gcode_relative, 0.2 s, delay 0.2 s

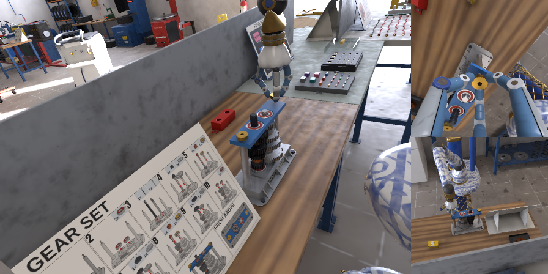R 504 -120 223, 0 0 -100, -100 2 0, 24, tips 0 -19 146, 16 11 146, -18 11 146. Base. Camera 230 541 555, 56 -63 -54, -81 -57 -17

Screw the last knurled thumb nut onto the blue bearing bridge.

G91 G1 X1.0 Y0.2 Z-4.5 A0.0 B0.0 C0.0 S8.6
